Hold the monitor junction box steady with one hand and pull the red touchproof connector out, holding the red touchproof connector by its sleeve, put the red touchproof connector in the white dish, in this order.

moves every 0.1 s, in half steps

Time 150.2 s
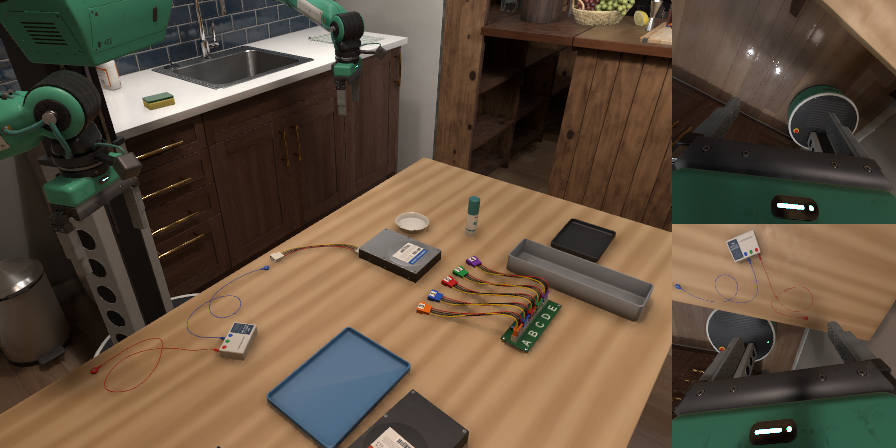C533 R413603397500600499468499405110e321567390 L502620590500600500467500406110e448542662

R498498501 L498498501
B503502496
B511507486
B522514472
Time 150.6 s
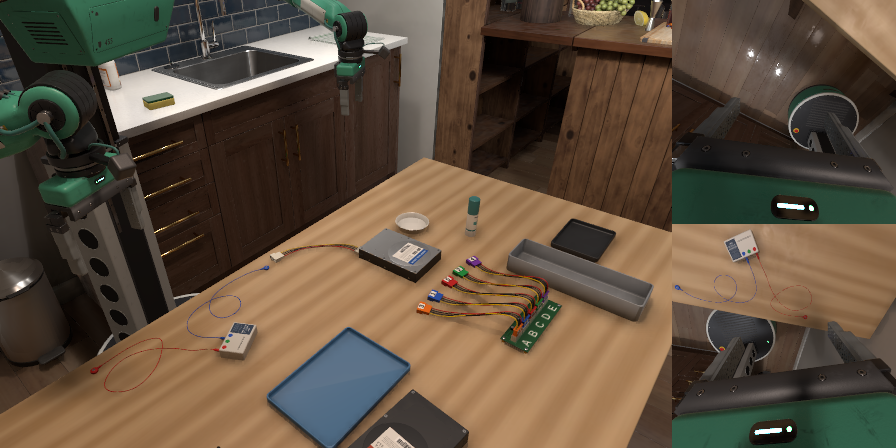C533 R412603396500600499465500406110e321567391 L506619587500600500464500407110e453542661

B533520459
B542525447
R505500501 B549528438
B554531432
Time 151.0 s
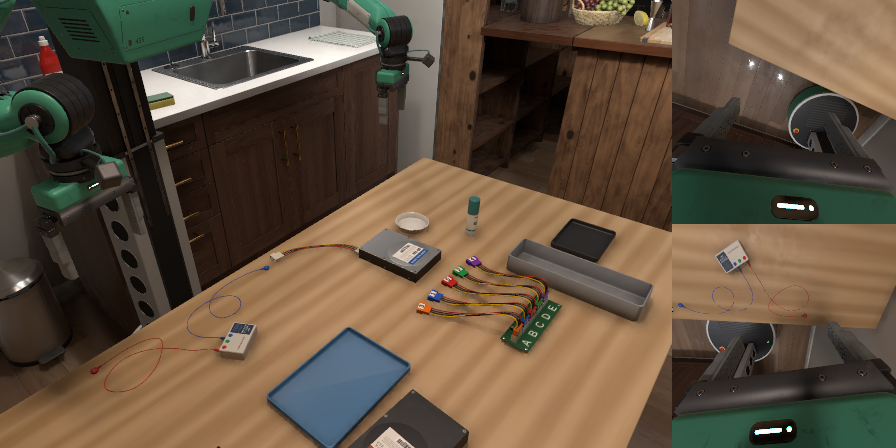C533 R412603393500600499450499413110e321567402 L536620566499600500450500413110e490542649

B557532429
B557532428
B554530431
B549528437
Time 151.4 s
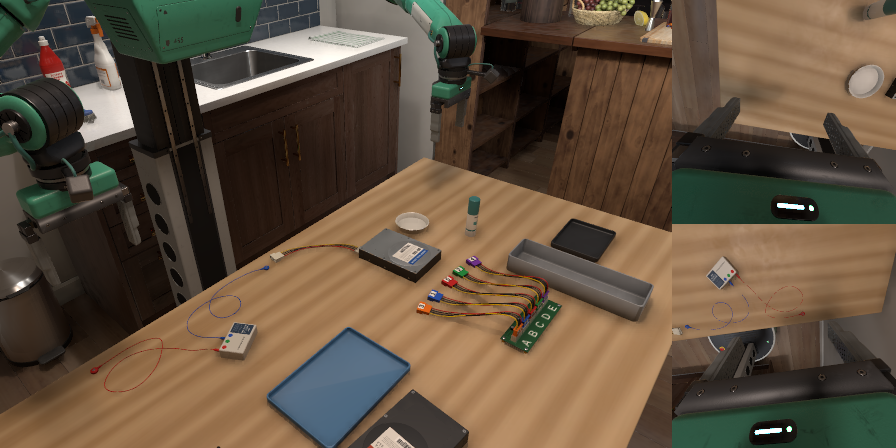C533 R409603388500600499434499425110e321567416 L566620533499600500433500426110e538542623

B542525446
B533520458
B523514471
B511507485
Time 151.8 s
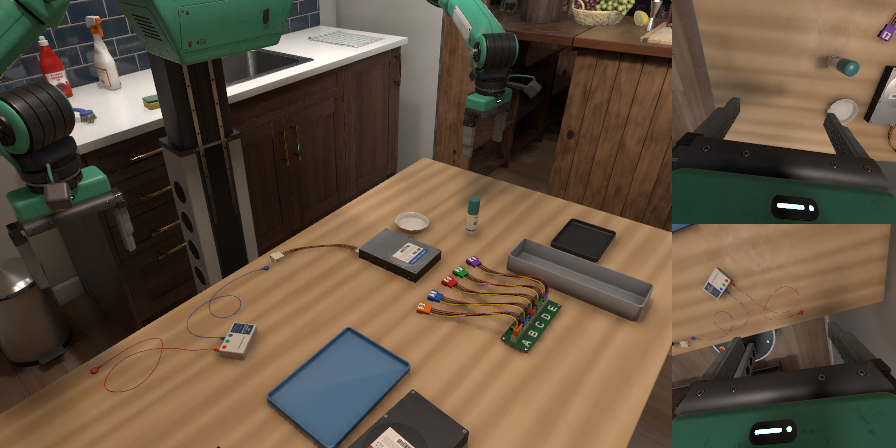C533 R407603386500600500426499433110e323567425 L579620512499600501425500433110e565542603

hold
hold
hold
hold
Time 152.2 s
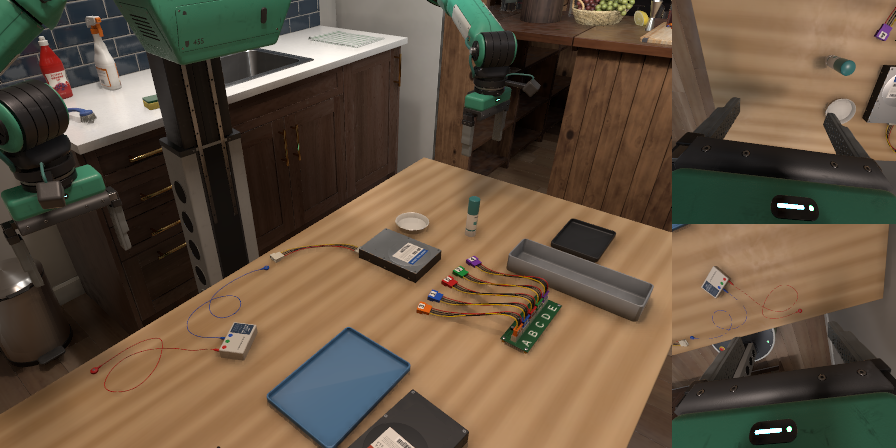C533 R406603387500600499426500433110e323567426 L578619512500600500425500434110e566542601

hold
hold
hold
hold
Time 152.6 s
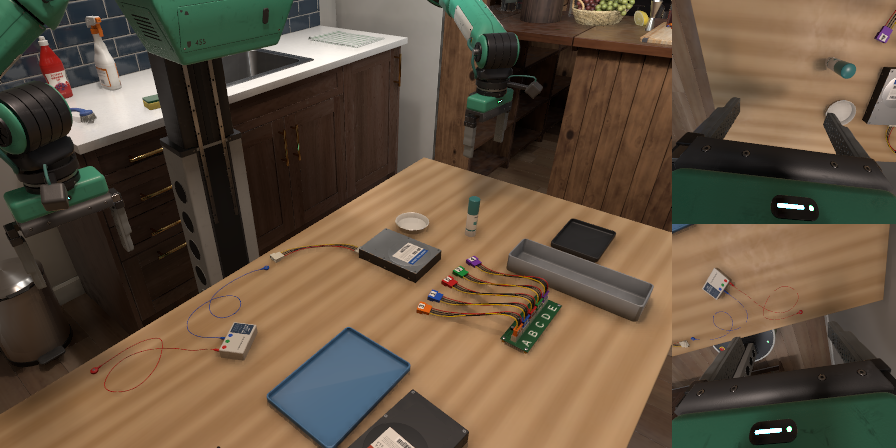C533 R407603386500600500426499433110e323567425 L579620512500600500425500434110e567542601

R505500504500496500494e503494489 L482496489500488500500
R516502507500490500481e505484476 L468496472500472500500
R529504511500482500500e508476466 L449496451501454502500
R538504515500478500484e515478462 L432496437502438503496
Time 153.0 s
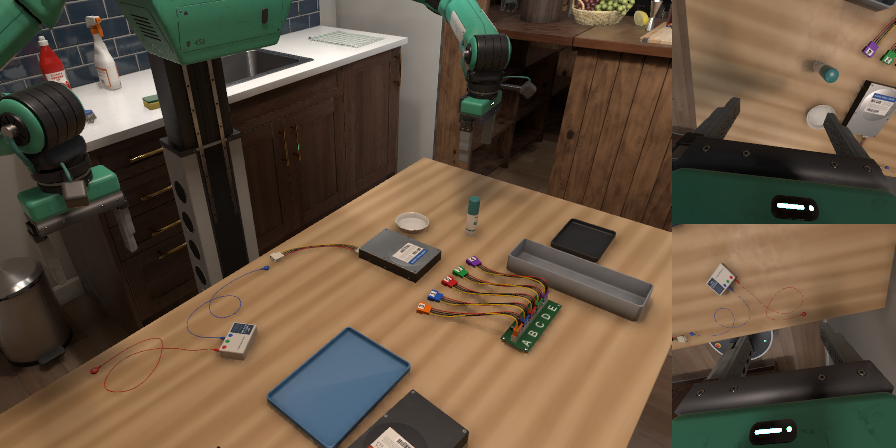C533 R411604388499600499432499427080e324564421 L571619505499600501444500417110e567546597

R542506517500476500500e525494467 L417494427503428505500
R544506521501474497486e532510475 L411494424504424507497
R545506523501472497500e534510474 L411492424505422509500
R545506523499472498484e535502469 L411492424507422508500
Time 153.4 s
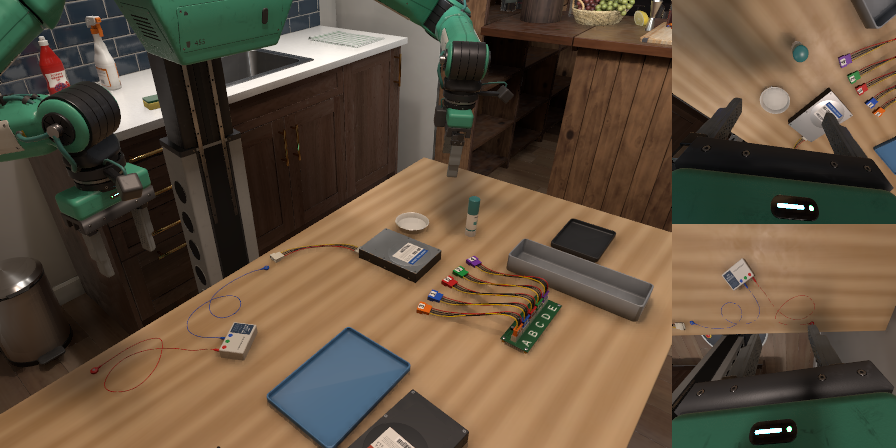C533 R421605392500600499448499415050e330564415 L553618488493600502496502400106e565560582

R544506521500472500500e538508474 L413492423508422509500
R544506521502472499486 L411494424509424508496
R547506522502472499500 L411494424512424509500
R544506521499474498489 L411492424512422509500
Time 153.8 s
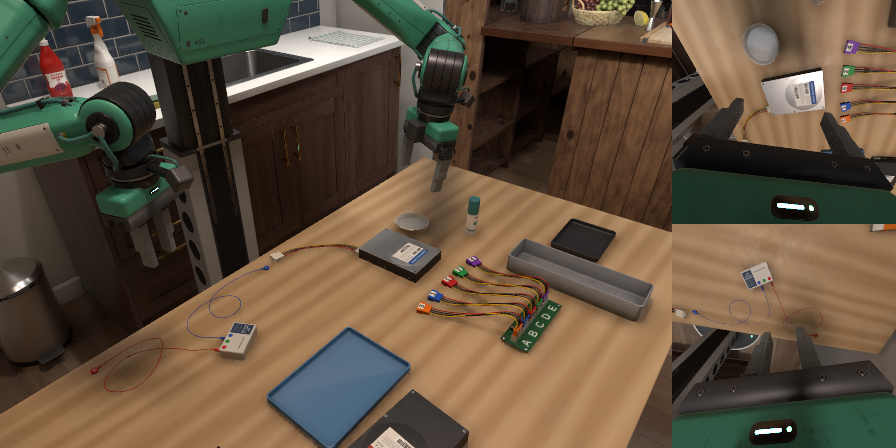C533 R430607396500600500466500406021e338567411 L534617472485599504550511414102e559573563

R539504519499478498500e537512481 L411492424515422510500e469534405
R532504516502480499496e530496476 L411492424518424511500e473520405
R525502511500486500500e523496480 L411492424519424510500e480506403
R517502509500490500500 L411492424520424511496e470508407
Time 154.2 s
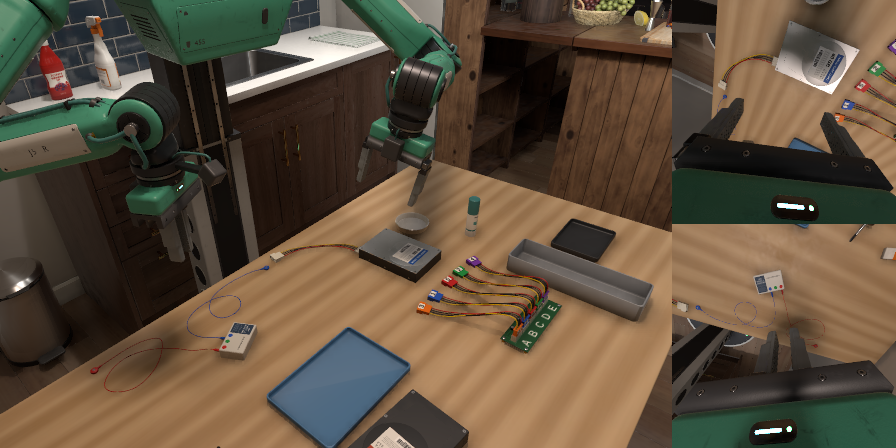C533 R436608398500600500478500403016e345568407 L518616457476597506583524450102e553578543

L411492424522426510500e468502408
L409490425525426511494e458504411
L412490426527426510500e443512413
L410492427529428511500e429522416
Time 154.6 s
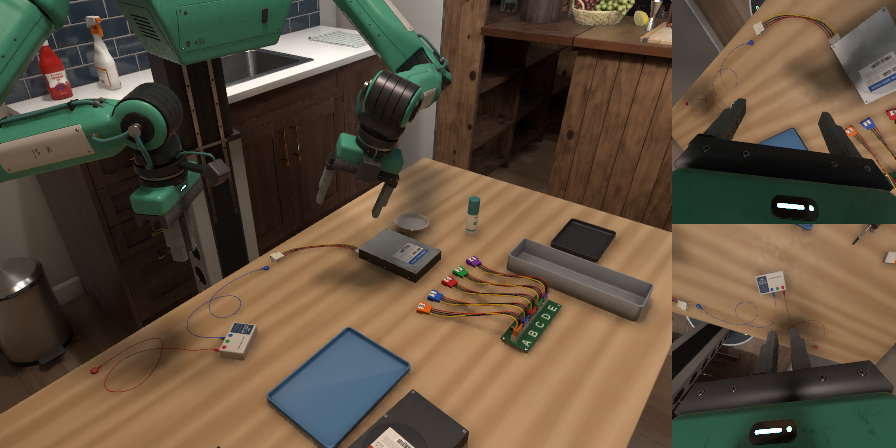C533 R437608399500600500480500402016e346568407 L496614439464593508593535512096e544580524

L411490424532428512500e423518417
L411490424534428511500e418512420
L412490426537430509500e417504423
L412492426540432509496e415498424
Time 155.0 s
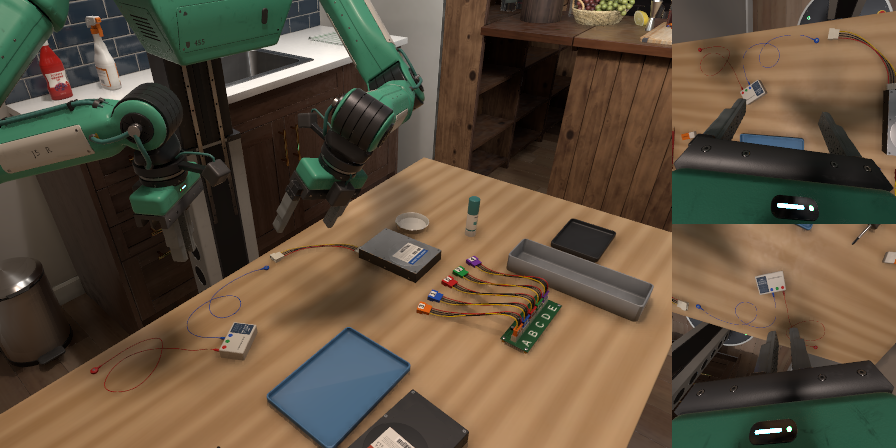C533 R437608399500600500480500402016e346568407 L478612422452587511570531564092e527583507

L412490426543434510500
L414490429543436510500e433472427
L422490436540444509500e452462435
L437492446533454506500e468458444
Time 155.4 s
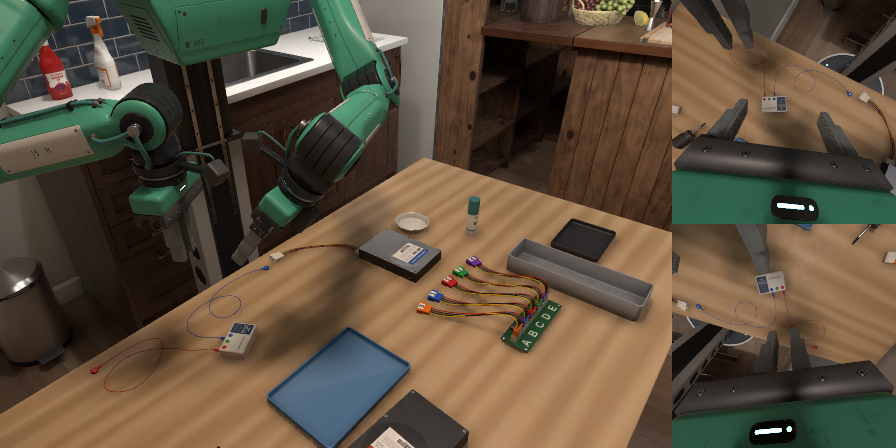C533 R437608399500600500480500402016e346569406 L460611407441579513534509594092e512578492

L456492463524466505500e474468459
L473494476515478503500
L488496491506490503500
L497498499501496502500
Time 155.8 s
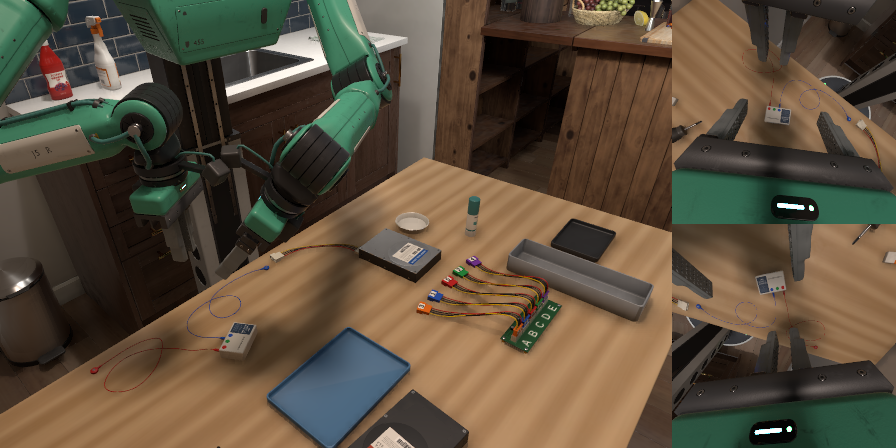C533 R437608399500600500480500402016e346568407 L455610402437577513520500598092e508573486

hold
hold
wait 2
R500496504 L500496504
L501496506
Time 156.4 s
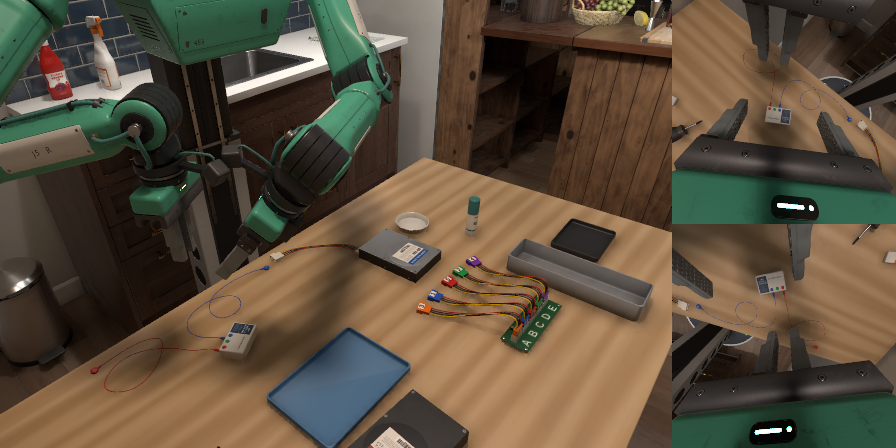C533 R437608399500600500480500402016e346568407 L455610402437577513520500598092e508574487

R500496504
L500498504
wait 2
R499500503 L499500503
R500510504e500514500 L500510504e497508495
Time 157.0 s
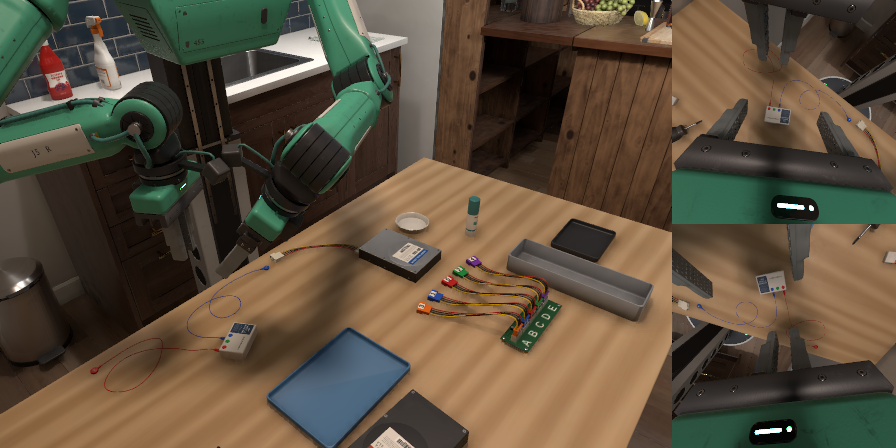C533 R437608399500600500480500402016e346568407 L455610402437577513520500598092e508574487

R500524504e500528500 L500522504e497522495
R499536503e500538500 L500536504e497534495
R501546502e500542500 L501546502e497536495
R501546502e501544502 L501548502e497538495
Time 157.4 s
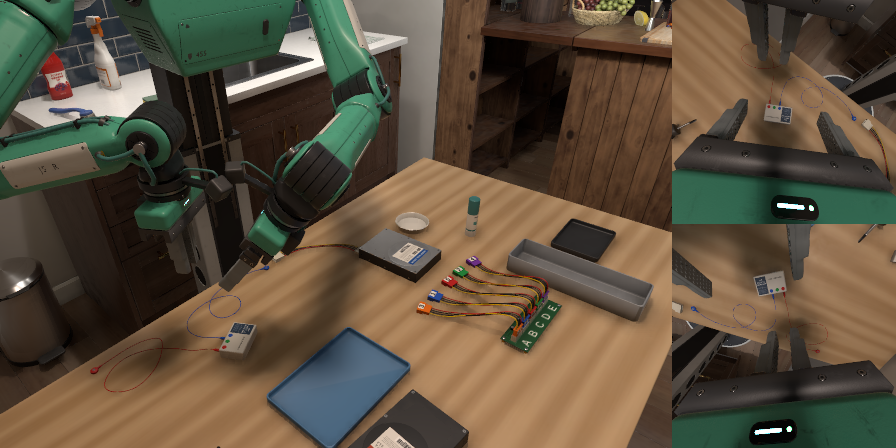C533 R437616399500600500480500402016e345575407 L455618402437577513520500598092e508581487

R499542503e500542500 L499540503e497538495
R499538503e500542500 L499536503e498538497
R500538504e502542499 L500538504e498538497
R502540503e502542499 L500540504e498538497
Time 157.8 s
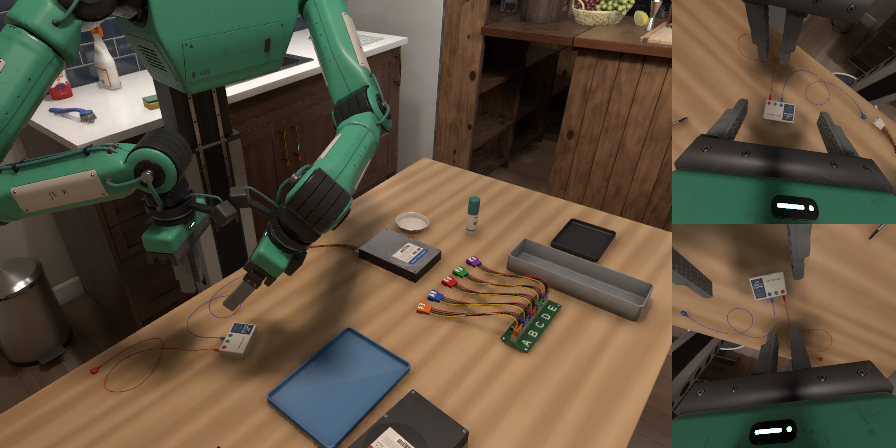C533 R437625399500600500480500402016e345584407 L455627402437577513520500598092e508589487

R501538502e502540499 L500538504e497536495
R501536502e500540500 L501536502e497534495
R499534503e500538500 L501534502e499534494
R499538503e500540500 L499536503e497536495
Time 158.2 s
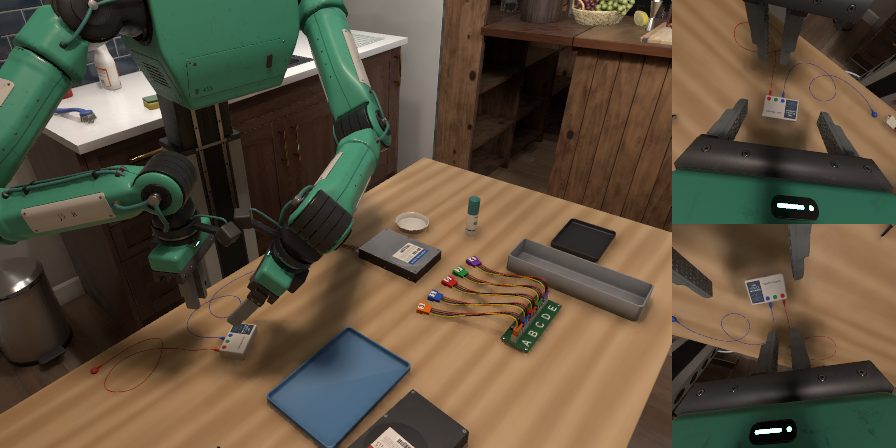C533 R437633399500600500480500402016e345592407 L455635402437577513520500598092e508598487

R499536503e502540499 L499536503e498536497
R502536503e502540499 L499538503e498536497
R502534503e502540499 L500536504e500536496
R499534503e502540499 L500534504e500536496
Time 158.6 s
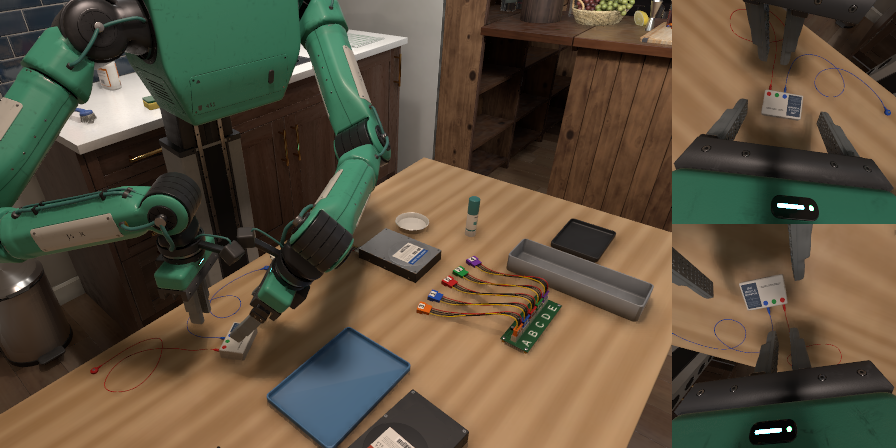C533 R437642399500600500480500402016e346601407 L455644402437577513520500598092e508606487

R499526503e501538497 L499524503e500536496
R499514503e502524496 L501512502e499522494
hold
hold
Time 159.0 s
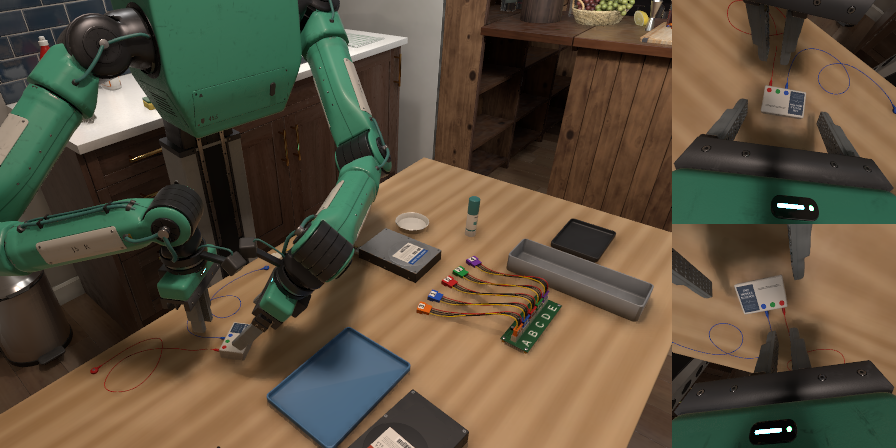C533 R437645399500600500480500402016e346606407 L455647402437577513520500598092e508611487

hold
hold
R501502502 L498502504
R504522500 L488516507
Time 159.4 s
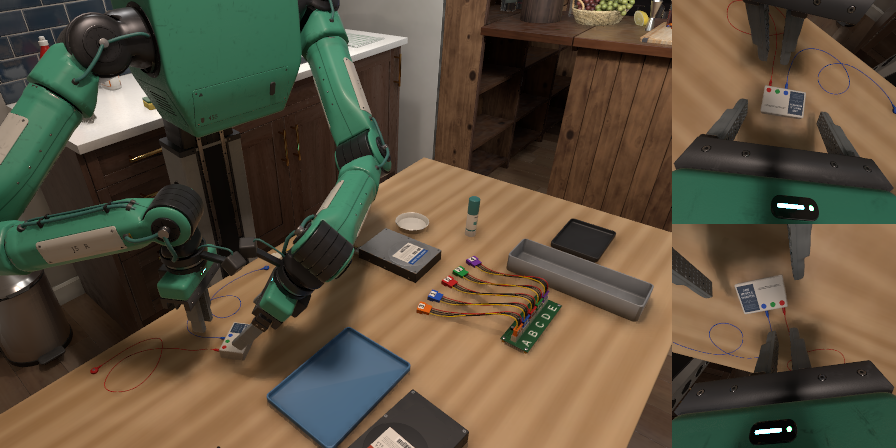C533 R437646399500600500480500402016e346606407 L455647402437577513520500598092e508611487

R508540498 L480528509500502500500
R508546498 L479532507
R506542499 L482528505
R506534499 L488526507
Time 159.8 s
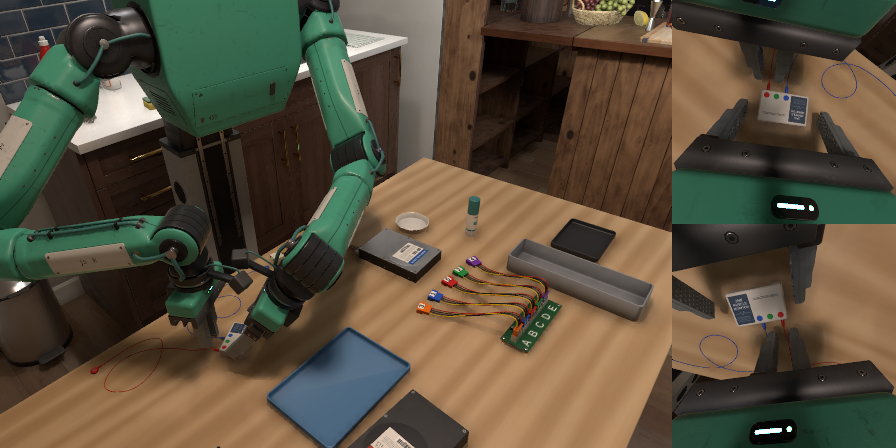C533 R439654398500600500480500402016e347609409 L451653403437577514521500598092e505613487

R505528501 L492522507
R506526503 L493520504
R506524503 L493520504
L496512505
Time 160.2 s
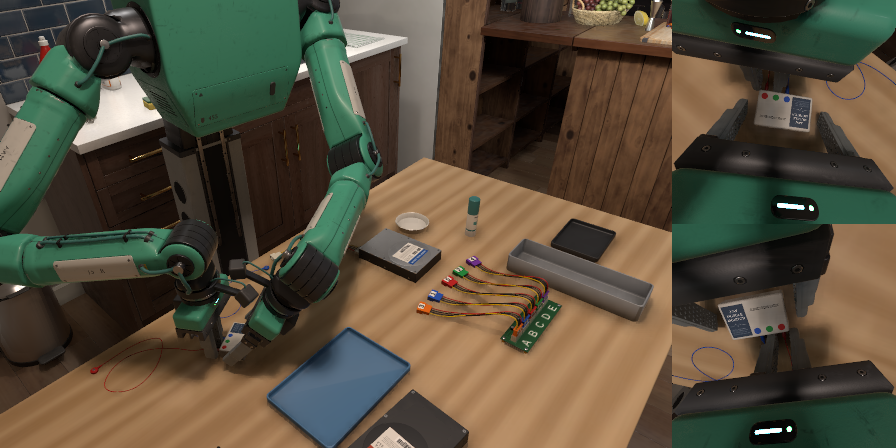C533 R440661398500600500480500402016e348611410 L449659404437577514521500598092e504614488

R501502502
L499498503
L499498503500500500466
hold
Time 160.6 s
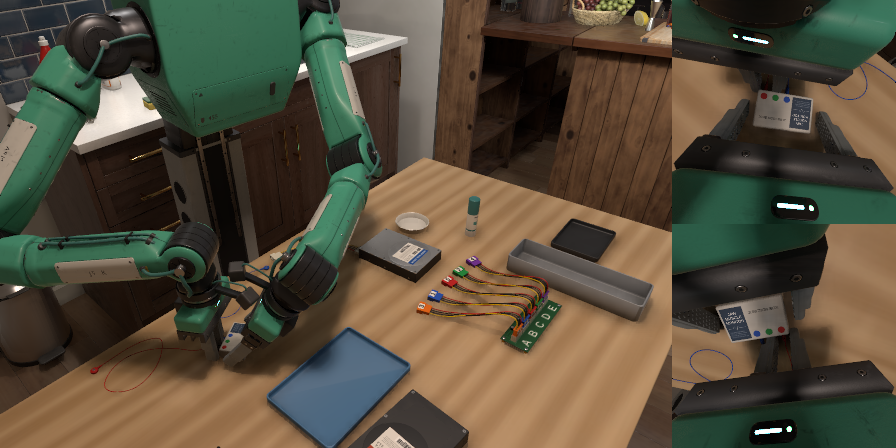C533 R440661398500600500480500402016e348611410 L449659404437577514521500598088e504614488

hold
hold
hold
hold
R499498503500500500484
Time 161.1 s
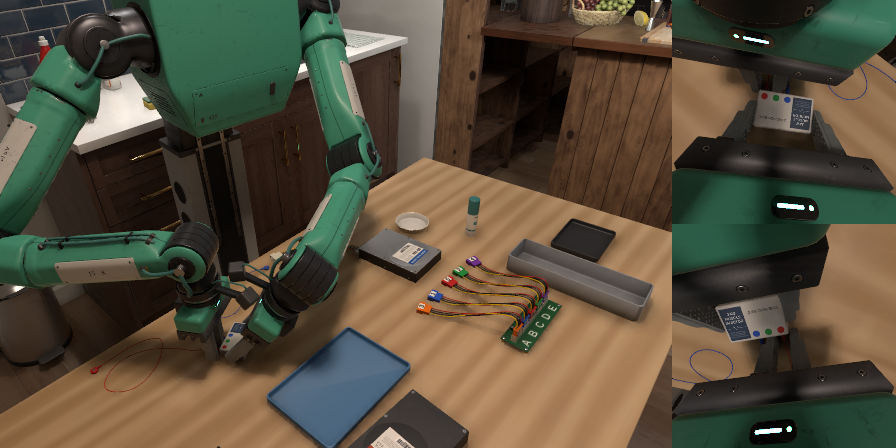C533 R440661398500600500480500402014e348611410 L449659404437577514521500598069e504614488

hold
hold
hold
R498498501
R495498503
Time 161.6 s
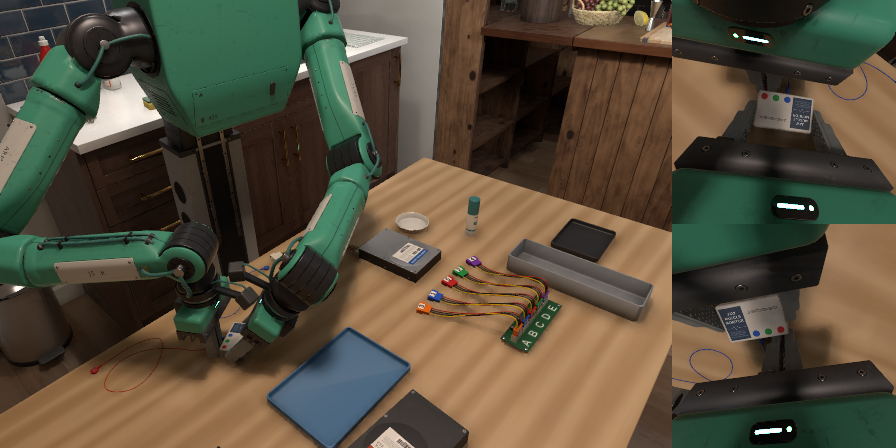C533 R440661398500600500480500402003e348611410 L448659404437576514521500598069e503614488

R490498503
R487498505500500500500
R484498504
R484500504
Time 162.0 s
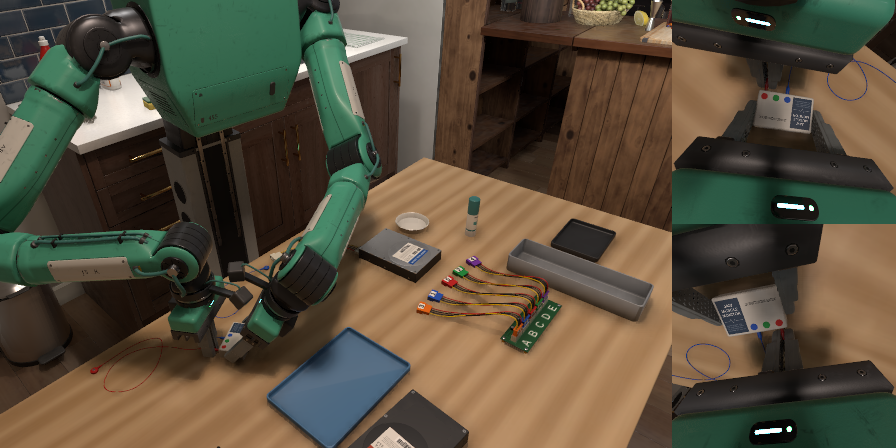C533 R437661398500600500480500402003e345610410 L449659404437576514521500598069e503614488

R484498504
R482498505
R485498506
hold
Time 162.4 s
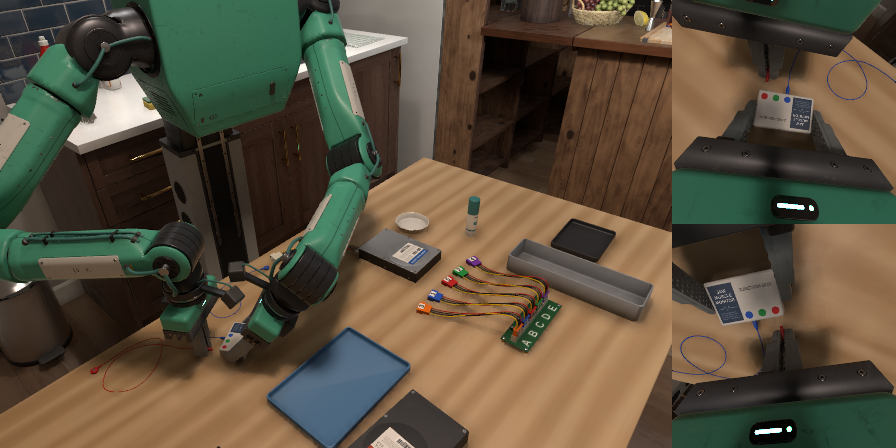C533 R434661399500600500480500402003e342608411 L449659404437577514521500598069e504614488

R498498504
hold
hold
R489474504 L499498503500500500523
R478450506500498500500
